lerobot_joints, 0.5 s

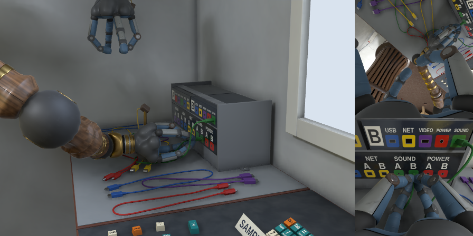R joints 24 55 -114 88 -39 -78 -114, 813 24 866, 100 1 -5, -3 -71 -71, 0, tips 0 -10 178, 9 1 178, 1 9 179, -11 0 179. L joints -66 99 83 112 -102 -92 136, 613 146 1140, 0 0 -100, 100 4 0, 22, tips 0 21 163, 146 0 158, 0 -21 163, -146 0 157. Torso joints 341. Base. Camera 460 -1056 1209, 27 93 -23, 96 -29 -3
{"right_j1.pos": 24.3, "right_j2.pos": 54.9, "right_j3.pos": -114.0, "right_j4.pos": 88.1, "right_j5.pos": -38.9, "right_j6.pos": -77.6, "right_j7.pos": -113.9, "right_grip.pos": 0, "right_thumb_x.pos": 0.0, "right_thumb_y.pos": -9.9, "right_thumb_z.pos": 178.3, "right_index_x.pos": 8.8, "right_index_y.pos": 0.7, "right_index_z.pos": 178.4, "right_middle_x.pos": 0.7, "right_middle_y.pos": 9.5, "right_middle_z.pos": 178.8, "right_ring_x.pos": -11.0, "right_ring_y.pos": 0.1, "right_ring_z.pos": 178.7, "left_j1.pos": -65.8, "left_j2.pos": 99.1, "left_j3.pos": 83.0, "left_j4.pos": 111.7, "left_j5.pos": -101.6, "left_j6.pos": -92.4, "left_j7.pos": 135.6, "left_grip.pos": 11, "left_thumb_x.pos": 0.0, "left_thumb_y.pos": 21.1, "left_thumb_z.pos": 162.6, "left_index_x.pos": 145.8, "left_index_y.pos": -0.1, "left_index_z.pos": 157.5, "left_middle_x.pos": 0.0, "left_middle_y.pos": -20.8, "left_middle_z.pos": 162.6, "left_ring_x.pos": -146.1, "left_ring_y.pos": 0.3, "left_ring_z.pos": 157.1, "t1.pos": 341.0, "forward.pos": 0.0, "left.pos": 0.0, "turn_left.pos": 0.0}

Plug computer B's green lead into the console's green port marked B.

{"right_j1.pos": 23.2, "right_j2.pos": 55.5, "right_j3.pos": -112.7, "right_j4.pos": 84.9, "right_j5.pos": -38.2, "right_j6.pos": -75.1, "right_j7.pos": -112.9, "right_grip.pos": 0, "right_thumb_x.pos": 0.0, "right_thumb_y.pos": 9.6, "right_thumb_z.pos": 165.6, "right_index_x.pos": -19.7, "right_index_y.pos": -0.5, "right_index_z.pos": 157.8, "right_middle_x.pos": 0.5, "right_middle_y.pos": -19.2, "right_middle_z.pos": 158.0, "right_ring_x.pos": 17.8, "right_ring_y.pos": 0.0, "right_ring_z.pos": 158.1, "left_j1.pos": -65.3, "left_j2.pos": 98.9, "left_j3.pos": 83.3, "left_j4.pos": 111.1, "left_j5.pos": -101.5, "left_j6.pos": -92.4, "left_j7.pos": 135.8, "left_grip.pos": 11, "left_thumb_x.pos": 0.0, "left_thumb_y.pos": 20.7, "left_thumb_z.pos": 162.5, "left_index_x.pos": 145.8, "left_index_y.pos": -0.1, "left_index_z.pos": 158.0, "left_middle_x.pos": 0.0, "left_middle_y.pos": -20.0, "left_middle_z.pos": 162.6, "left_ring_x.pos": -146.2, "left_ring_y.pos": 0.3, "left_ring_z.pos": 157.0, "t1.pos": 340.9, "forward.pos": -0.1, "left.pos": 0.0, "turn_left.pos": 0.0}
